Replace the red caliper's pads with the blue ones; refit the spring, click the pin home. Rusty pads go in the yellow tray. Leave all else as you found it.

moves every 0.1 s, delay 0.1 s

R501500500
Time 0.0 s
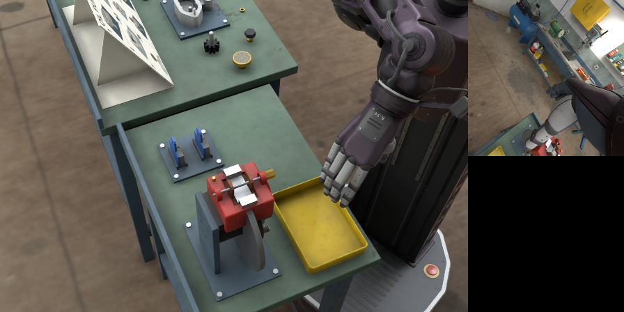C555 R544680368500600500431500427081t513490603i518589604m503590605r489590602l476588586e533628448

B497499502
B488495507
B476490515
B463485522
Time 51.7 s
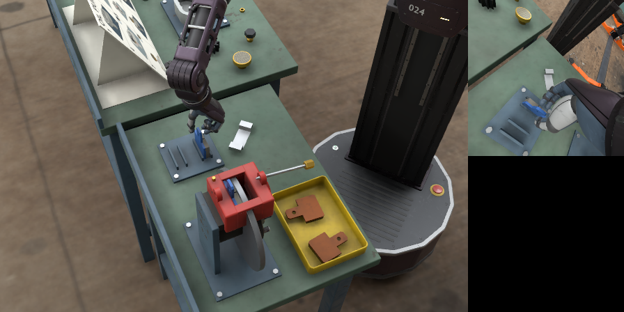C555 R478773464465593486585538537019t513522604i520554605m505555605r492534555l482533550e500696513

Rt500504500i500495500
Rt500504500i500495500m500495500
Rt500504500i500495500m500495500
Rt500504500i500495500m500495500
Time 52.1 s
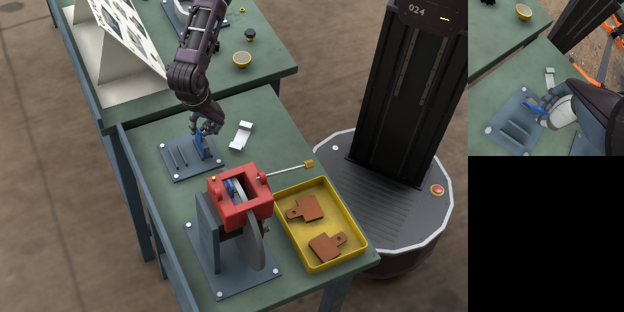C555 R478773464465593485585538536011t513526604i520549605m505550605r492534555l482533550e500697513

Rt500504500i500494500m500495500
Rt500504500i500495500m500495500
Rt499500500i499499499m500495500
Rt500506498i499496498m500498499
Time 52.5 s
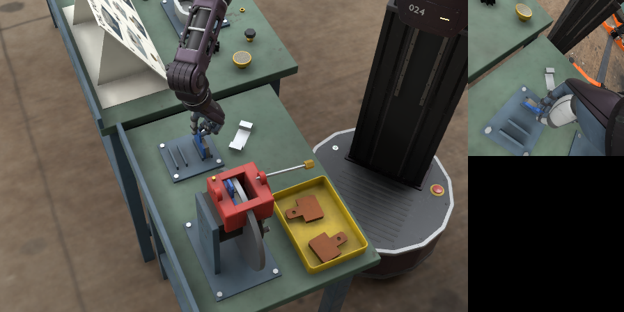C555 R478773464465593485585538536004t513528605i521545606m505545606r492534555l482533550e500696513

Rt501512496i498494497m500497497r500500498l500500499
R501497500t502519493i498494497m499496496l501500498
R502487498500502500500r500500498
R504477494500507499500t502517494i499495497r500500498l501500498
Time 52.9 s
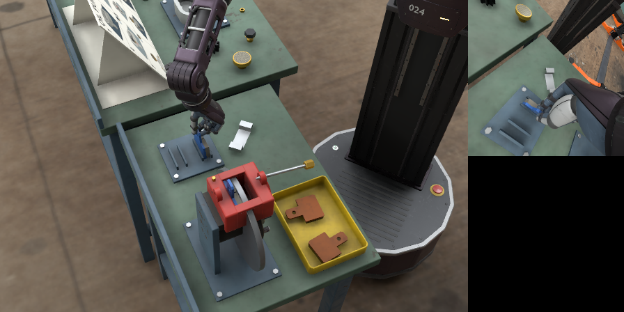C555 R478773464466593485585537536002t513529605i519543606m505544604r492534554l482533548e500696513

R508473485500517498500t502516494i499494497r500500498l500500498
R511474476500527497500i499495497r500500498e503490487
R513474472500533496500e505490486
R512472472499535496500t503514495i499495497m500494497r500500498l500500498e504489489
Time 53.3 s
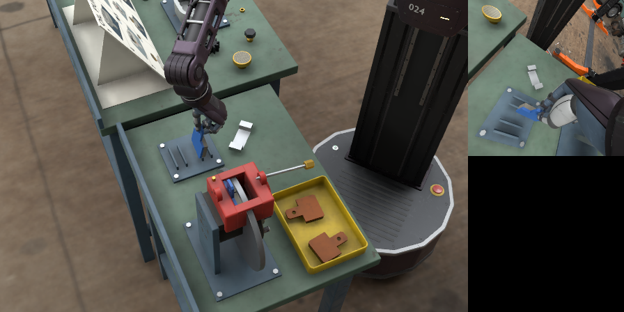C555 R481761456467594497594533504001t512531604i519542605m505545604r492534551l482533546e501691509

R511471475498535496500e502490495
R511469476497535496500e501488499
R511468477497535496500i498495497r500500498l500501498e501485500
R510469478497534497500
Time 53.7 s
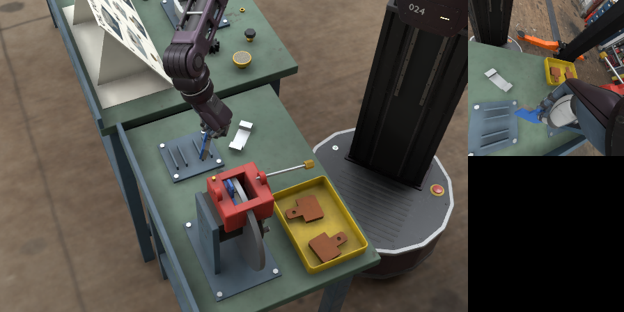C555 R485750447473596508588528462000t512531604i520542605m505545604r492534550l482533545e502688507

R510468477496535497500
R510467478496535498500
R510467479496535498500t504514495i499495497r499501499l500501500
R510467479496535498500e504477503
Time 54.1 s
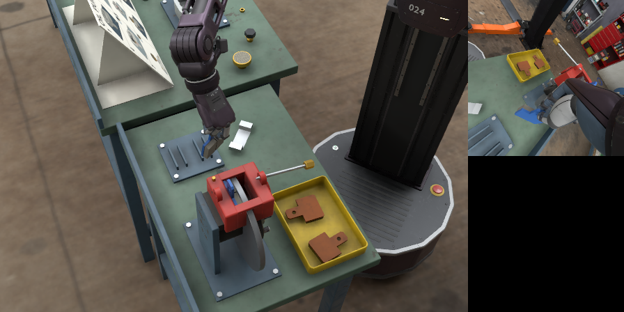C555 R489737437483597515559522422000t512531604i519542605m505545604r492534548l482534543e503681508

R510468480495535499500e505474500
R510467479495535500500e506477500
R510468479495535501500e507481496
R510468479495536501500i499495497r500501499e508482492
